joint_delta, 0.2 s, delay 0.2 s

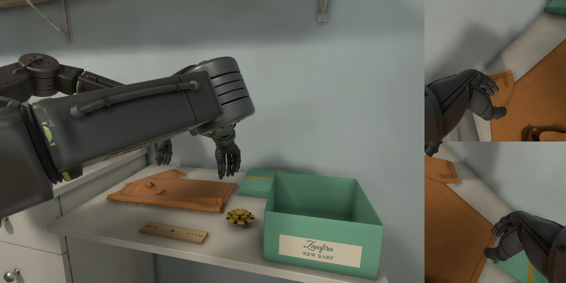R joints 102 19 -115 65 97 -51 26, 659 -83 55, -15 -6 -99, 92 35 -16, 33, tips 13 16 105, 18 62 105, 4 63 105, -11 62 102, -24 65 92. L joints 114 23 -126 82 92 -61 78, 613 133 65, -21 -8 -97, -91 -34 23, 35, tips 12 -15 104, 18 -63 105, 3 -63 105, -10 -64 102, -23 -66 92. Torso joints 573. Base. Camera 58 -526 326, 76 61 -22, 62 -78 -2

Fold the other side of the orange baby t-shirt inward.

R487498485503450578538499t500500500i500500500m500499500r500501500l500500500 L457500522467394517527499t500500500i500500500m500500500r500501500l500499500 T501 B500500500
